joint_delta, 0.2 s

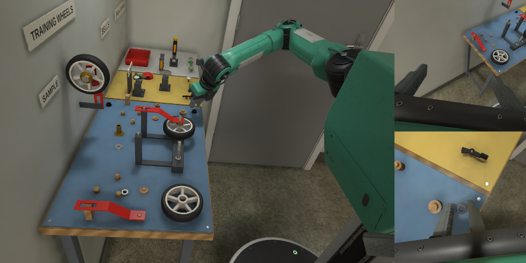R joints 52 86 -68 124 -125 80 96, 458 -502 866, 25 -31 -92, -80 -60 -1, 25. L joints 27 72 30 144 -80 90 16, 378 316 1208, 70 -39 -59, -59 -79 -18, 110. Torso joints 596. Base. Camera 552 392 1413, -11 -79 -61, -99 4 13

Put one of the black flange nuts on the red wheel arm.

R484493490494481484511500 B500500500
